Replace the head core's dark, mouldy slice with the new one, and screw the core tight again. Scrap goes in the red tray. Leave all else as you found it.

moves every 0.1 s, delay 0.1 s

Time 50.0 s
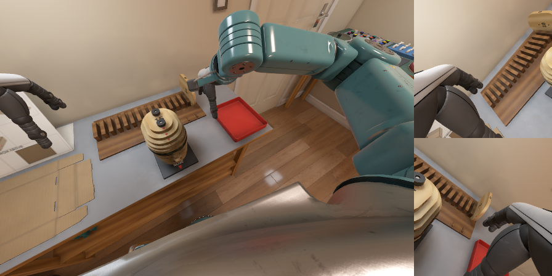C555 R497573331500600500466500594096t515488623i521606624m504606625e577539320 L411556297500600500534500406096t515512623i521394624m504394625e367534229 E480555

hold
R500497500e498505499 L500497500
R500489499e495510498 L500489499e503503505
R500481499e492509496 L501481499e506503508
R500477500e491506494 L501477499e507498508
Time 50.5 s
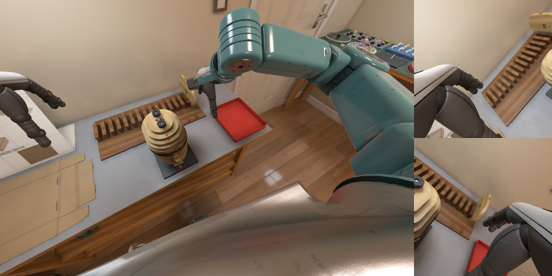C555 R497572332500600500466500594096t515488623i521606624m504606625e575545320 L411555298500600500534500406096t515512623i521394624m504394625e368538232 E480556

R500478500e491503493 L500477500e507494506
R500484500e492504492 L499484501e507496504
R500492501e491511493 L499492501e506503504
Re493512496 L500498501e504506504
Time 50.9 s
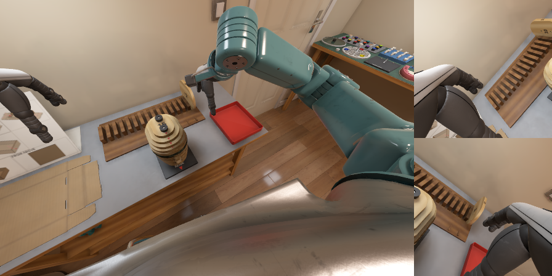C555 R496573335500600500466500594096t515488623i521606624m504606625e570556320 L410556301500600500534500406096t515512623i521394624m504394625e370546237 E480555

hold
hold
hold
hold
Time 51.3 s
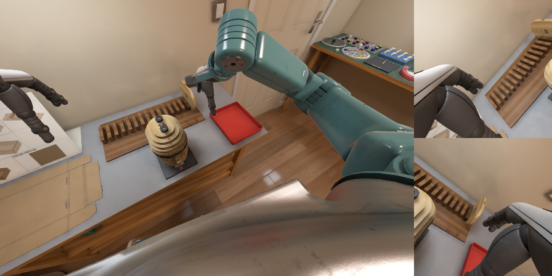C555 R496573335500600500466500594096t515488623i521606624m504606625e569558319 L410556301500600500534500406096t515512623i521394624m504394625e370546237 E480555

B502495503
B507484509
B512471518
B518459525
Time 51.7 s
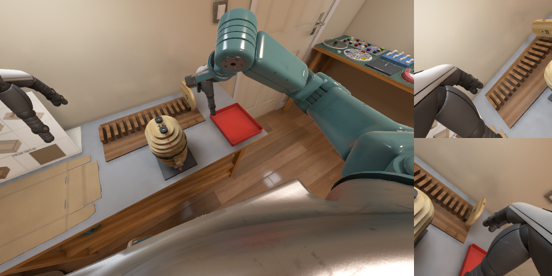C555 R496573335500600500466500594096t515488623i521606624m504606625e570558320 L410557301500600500534500406096t515512623i521394624m504394625e371546238 E480556

B522451530
B523447532
B522448531
B521453528
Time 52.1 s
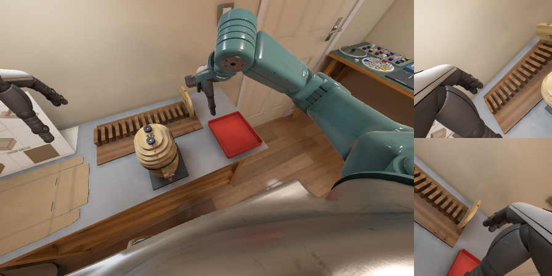C555 R496573335500600500466500594096t515488623i521606624m504606625e568558316 L410556301500600500534500406096t515512623i521394624m504394625e368546236 E480555

B517462524
L498501500 B511473517
B505487508
hold
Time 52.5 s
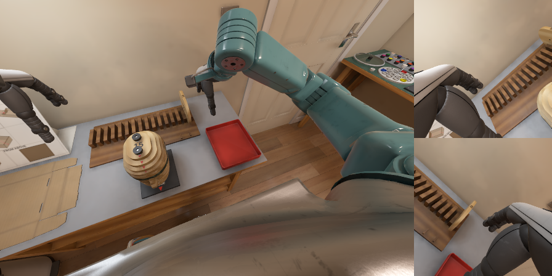C555 R496573335500600500466500594096t515488623i521606624m504606625e569558318 L409557301500600500534500406096t515512623i521394624m504394625e369546236 E480555

hold
hold
hold
hold
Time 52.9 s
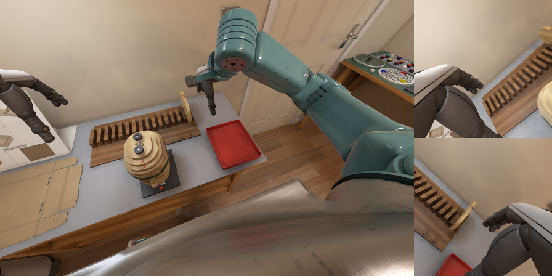C555 R496573335500600500466500594096t515488623i521606624m504606625e569558319 L410557301500600500534500406096t515512623i521394624m504394625e370546237 E480555

hold
hold
E504499
E523492
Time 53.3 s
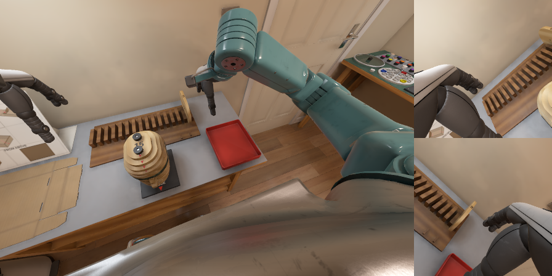C555 R496573335500600500466500594096t515488623i521606624m504606625e569558319 L410557301500600500534500406096t515512623i521394624m504394625e370546237 E480555

E550483
E571476
E574475
E554482
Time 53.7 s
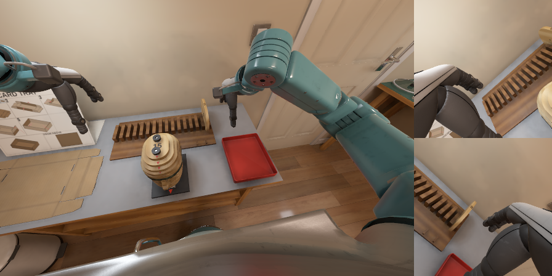C550 R522575330500600500490500600096t515488623i521606624m504606625e590560297 L430558319500600500509500400096t515512623i521394624m504394625e376548267 E494551

hold
hold
hold
hold
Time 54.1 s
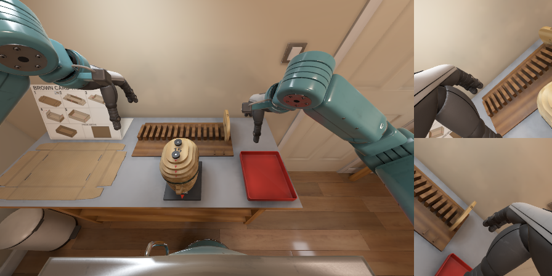C549 R533576326500600500501500600096t515488623i521606624m504606625e596561286 L440559325500600500499500400096t515512623i521394624m504394625e381549278 E500549

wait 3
Ri499500500m500496500
Ri497500500m500476497
Ri496500500m501450480
Ri495500500m502446456
Rm502467457
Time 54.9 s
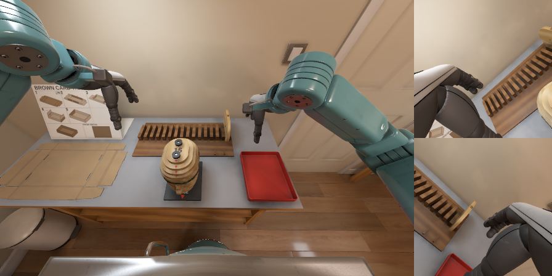C549 R533576326500600500501500600082t515488623i518605624m505566613e596561286 L440559325500600500499500400096t515512623i521394624m504394625e381549278 E500549

Rm501488475
hold
Rm500499495
hold
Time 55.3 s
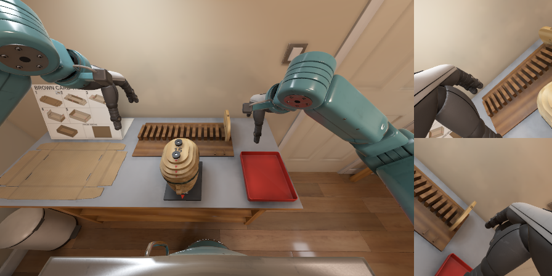C549 R533576326500600500501500600072t515488623i515605624m506543578e596561286 L440559325500600500499500400096t515512623i521394624m504394625e381549278 E500549

Lm500502500
Li498500500m500519499
Li496500500m500544485
Li495500500m501554462
